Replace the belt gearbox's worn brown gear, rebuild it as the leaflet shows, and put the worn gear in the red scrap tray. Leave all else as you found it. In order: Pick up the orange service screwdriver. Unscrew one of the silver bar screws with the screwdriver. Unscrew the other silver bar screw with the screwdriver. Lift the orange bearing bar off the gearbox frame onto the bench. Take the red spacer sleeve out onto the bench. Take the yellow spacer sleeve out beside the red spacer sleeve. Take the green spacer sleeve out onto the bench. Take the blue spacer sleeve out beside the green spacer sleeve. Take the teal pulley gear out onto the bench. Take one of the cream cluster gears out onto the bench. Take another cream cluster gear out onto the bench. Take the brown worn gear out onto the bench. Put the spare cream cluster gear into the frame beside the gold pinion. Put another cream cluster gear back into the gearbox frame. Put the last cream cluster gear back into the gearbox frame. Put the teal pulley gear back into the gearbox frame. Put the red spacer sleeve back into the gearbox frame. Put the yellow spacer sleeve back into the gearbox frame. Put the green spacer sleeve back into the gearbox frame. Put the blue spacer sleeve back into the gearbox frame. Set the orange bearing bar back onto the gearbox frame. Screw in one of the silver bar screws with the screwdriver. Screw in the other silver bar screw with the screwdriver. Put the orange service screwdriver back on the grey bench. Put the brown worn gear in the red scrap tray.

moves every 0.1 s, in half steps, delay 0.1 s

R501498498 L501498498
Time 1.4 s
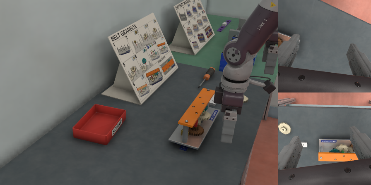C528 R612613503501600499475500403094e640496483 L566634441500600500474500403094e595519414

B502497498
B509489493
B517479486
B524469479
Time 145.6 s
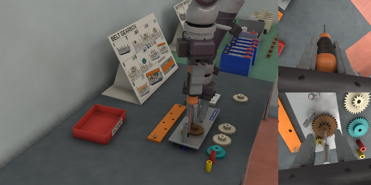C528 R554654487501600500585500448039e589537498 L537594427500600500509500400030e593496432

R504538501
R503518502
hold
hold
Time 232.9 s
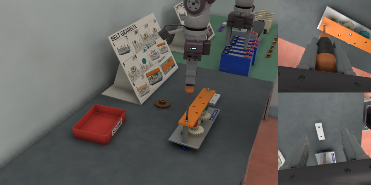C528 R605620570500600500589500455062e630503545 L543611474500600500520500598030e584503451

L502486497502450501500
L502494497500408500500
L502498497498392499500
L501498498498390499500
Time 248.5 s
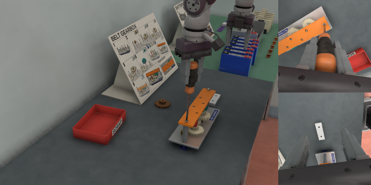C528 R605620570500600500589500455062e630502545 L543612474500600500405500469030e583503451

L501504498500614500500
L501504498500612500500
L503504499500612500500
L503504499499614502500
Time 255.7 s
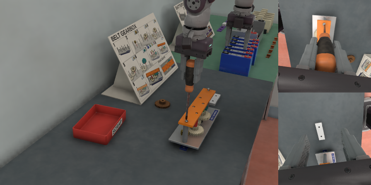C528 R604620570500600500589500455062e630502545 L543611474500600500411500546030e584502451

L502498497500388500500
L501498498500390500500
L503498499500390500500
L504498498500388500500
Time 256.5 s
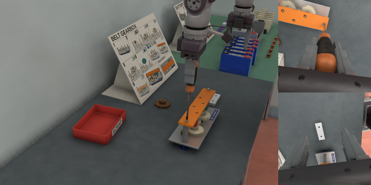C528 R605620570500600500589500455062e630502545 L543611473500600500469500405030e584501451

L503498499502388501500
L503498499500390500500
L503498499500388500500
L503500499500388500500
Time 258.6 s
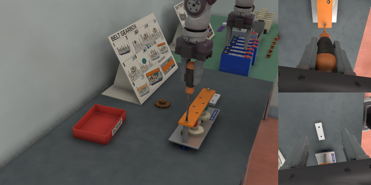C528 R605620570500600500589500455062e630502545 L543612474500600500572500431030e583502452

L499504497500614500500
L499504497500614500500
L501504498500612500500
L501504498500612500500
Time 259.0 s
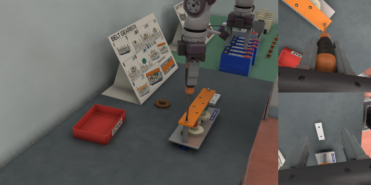C528 R605620570500600500589500455062e630502545 L543612474500600500494500400030e583502451

L501504498500614500500
L501504498500614500500
L501504498499612502500
L501504498499612502500
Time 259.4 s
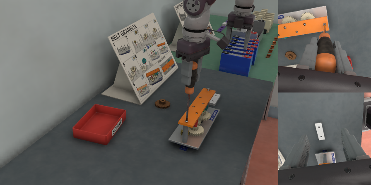C528 R605620570500600500589500455062e630502545 L543612474501600500420501440030e583502452

L501504498500612500500
L501504498502614501500
L501504498502614501500
L501504498501614503500
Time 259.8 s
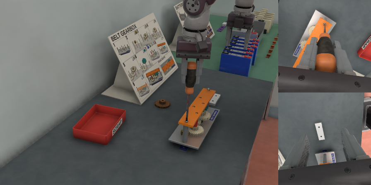C528 R605620570500600500589500455062e630502545 L543612474501600500402501522030e583502452

L501504498501612503500
L501504498499612502500
L500504500500614500500
L501504498500614500500
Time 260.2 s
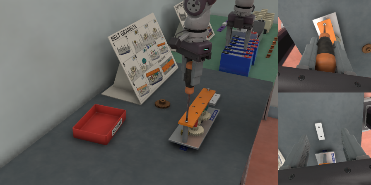C528 R605620570500600500589500455062e630502545 L543612474500600500453500588030e583502452

L501502498502606501500
L501496498502566501500
L501488498502514501500
L501488498501454503500
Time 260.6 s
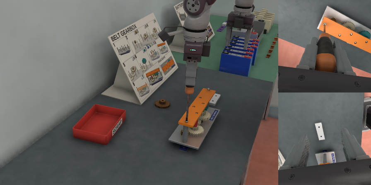C528 R605620570500600500589500455062e630502545 L543612474500600500523500597030e583502452

L503494499500410500500
L503498499500392500500
L501498498500390500500
L502498497500390500500
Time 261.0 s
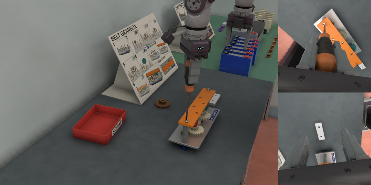C528 R605620570500600500589500455062e630502545 L543611474500600500466500594030e584501451

L502498497500388500500
L501498498500388500500
L501498498500388500500
L501498498500390500500
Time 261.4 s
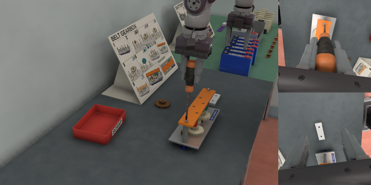C528 R605620570500600500589500455062e630502545 L543611474500600500407500536030e584501451

L502498497500388500500
L502498497500390500500
L503498499500390500500
L503498499500388500500
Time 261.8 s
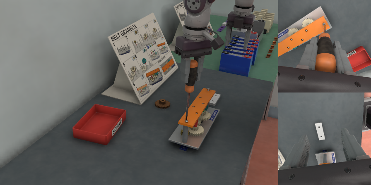C528 R605620570500600500589500455062e630502545 L543611474500600500412500453030e584501451

L501498498500388500500
L501500498502390501500
L503500499502390501500
L504498498500388500500
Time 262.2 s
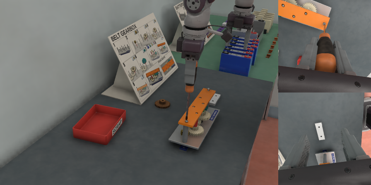C528 R605620570500600500589500455062e630502545 L543611474500600500479500402030e584502451

L504496498500388500500
L503498499502388501500
L501498498502388501500
L501500498500388500500
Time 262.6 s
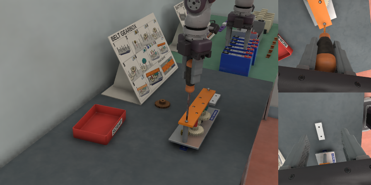C528 R605620570500600500589500455062e630502545 L543611474500600500561500421030e584501451

L503500499500396500500
L503498499500436500500
L501498498500480500500
hold
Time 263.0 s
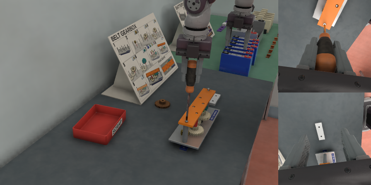C528 R605620570500600500589500455062e630502545 L543611474500600500598500479030e584502451

hold
L504500498
L504502498500498500500
L501504498
L501508498500508500500
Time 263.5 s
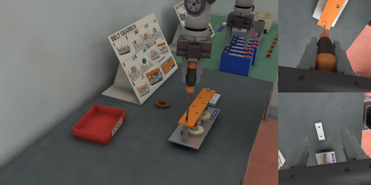C528 R605620570500600500589500455062e630502545 L543612474500600500598500481030e583502451

L501506498502548501500
L504504498502590501500
L501504498500610500500
L501504498500614500500
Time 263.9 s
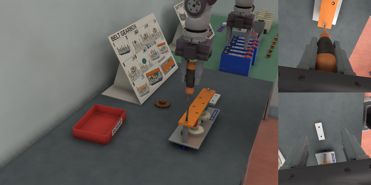C528 R605620570500600500589500455062e630502545 L543612474500600500585500448030e583502451

L501504498500612500500
L501504498500612500500
L501504498500614500500
L501504498500614500500
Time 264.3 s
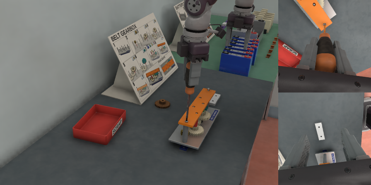C528 R605620570500600500589500455062e630502545 L543612474500600500516500401030e583502452

L501504498500614500500
L501504498500612500500
L501504498500612500500
L501504498499614502500
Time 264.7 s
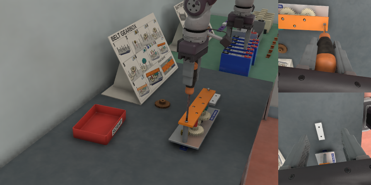C528 R605620570500600500589500455062e630502545 L543612474500600500435500424030e583502452

L503504499499614502500
L501504498500614500500
L501504498500614500500
L501504498500614500500
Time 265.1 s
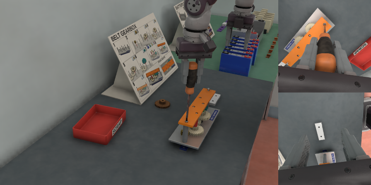C528 R605620570500600500589500455062e630502545 L543612474500600500400500500030e583502452

L501504498500616500500
L501504498500618500500
L501504498501616503500
L501504498502616501500
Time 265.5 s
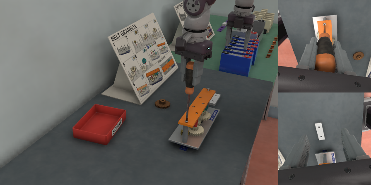C528 R605620570500600500589500455062e630502545 L543612474501600500434501576030e582502452

L501504498502618501500
L501504498502612501500
L501504498500574500500
hold
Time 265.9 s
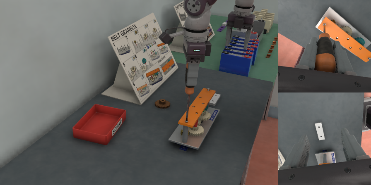C528 R605620570500600500589500455062e630502545 L543612474500600500510500600030e583502452

L503504499499512502490
L503504499500508500490
L502504497500508500490
hold
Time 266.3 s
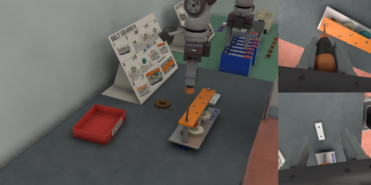C528 R605620570500600500589500455062e630502545 L543612474500600500520500598032e583502452

hold
L503496499
L503486499
L501478498500510500500
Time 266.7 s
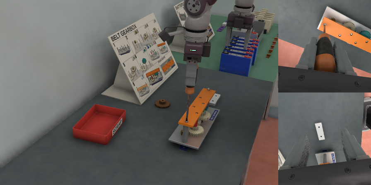C528 R605620570500600500589500455062e630502545 L543612474500600500521500598032e583502452

L504470501500502500500
L510468517502462501500
L519470532502418501500
L522492539500398500500
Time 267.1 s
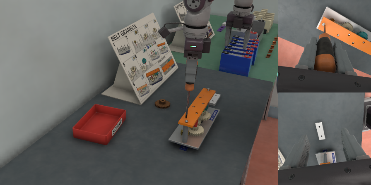C528 R604620570500600500589500455062e630502545 L544609475499600500510500600032e585500451

L516498540499392497500
L514500541501390498500
L516498540500390500500
L522496539500392500500
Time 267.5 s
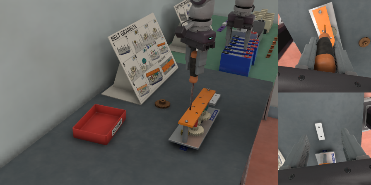C528 R605620570500600500589500455062e630502545 L548608485500600500434500575032e587501455

L522494539502392501500
L519494540503390499500
L517494538503390499500
L516496540500390500500
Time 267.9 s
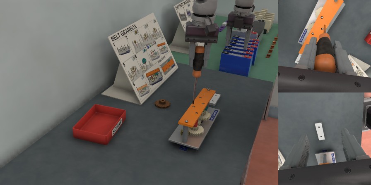C528 R605620570500600500589500455062e630502545 L552607494500600500400500500032e588501459

L519496540500390500500
L519494540503392499500
L519494540503390499500
L519494540502390501500
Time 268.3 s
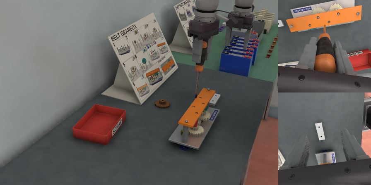C528 R605620570500600500589500455062e630502545 L556606503500600499434499425032e589503464

L517496538502390501500
L517496538503392499500
L519494540501392498500
L517494538500390500500
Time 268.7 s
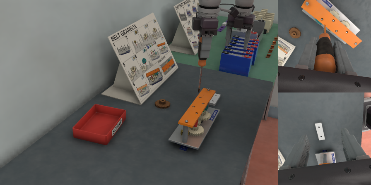C528 R605620570500600500589500455062e630502545 L559606513500600500512500401032e590504469

L517494538502390501500
L519494540502390501500
L519496537502392501500
L517496538502394501500
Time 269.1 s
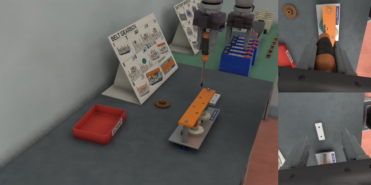C528 R605620570500600500589500455062e630502545 L563605522500600499583499444032e591506474

L517494536502404501500
L511496520502440501500
L505498503502480501500
hold
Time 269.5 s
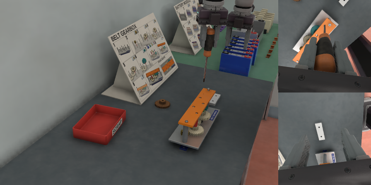C528 R605620570500600500589500455062e630502545 L566604530500600500600500507032e592508478

L501498496500498500500
L499498497
hold
hold
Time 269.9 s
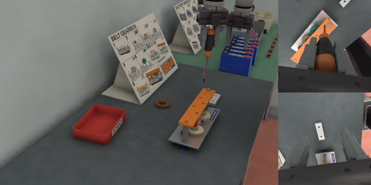C528 R605620570500600500589500455062e630502545 L566604529500600500600500509032e592508478

hold
L501498496
hold
L501496496
hold
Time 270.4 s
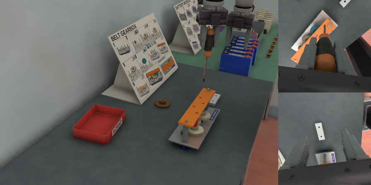C528 R605620570500600500589500455062e630502545 L566604529500600500600501509032e592508478

hold
hold
L519510493500486500500
L536520490501476498500
L528520490501484498500
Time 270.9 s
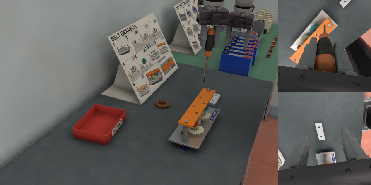C528 R605620570500600500589500455062e630502545 L568605529500600500599500513032e593508478

R502498497 L511516495
L501514498500500500500
L499510497
L501510496
